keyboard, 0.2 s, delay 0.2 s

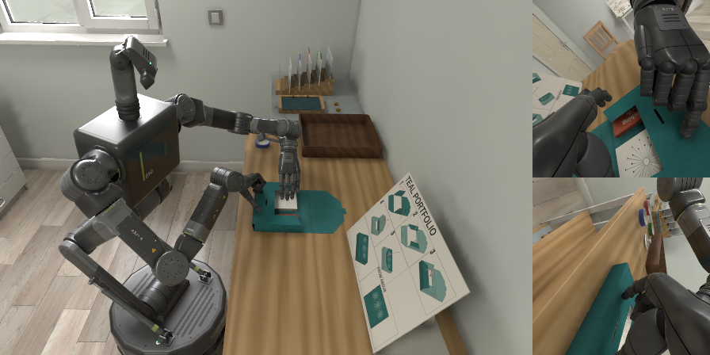R -13 859 1002, 59 81 -2, 4 -1 100, 63, tips 17 -9 122, 15 95 126, 6 44 75, -10 40 66, -21 39 60. L 72 839 1029, -1 98 -20, 3 21 98, 96, tips 16 36 106, 21 -130 107, 4 -130 109, -12 -131 104, -30 -124 85. Base. Camera 907, 1 61 80, 100 -1 0

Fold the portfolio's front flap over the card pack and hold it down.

R> x2 index 1 0 0 L> r2 w8 k11
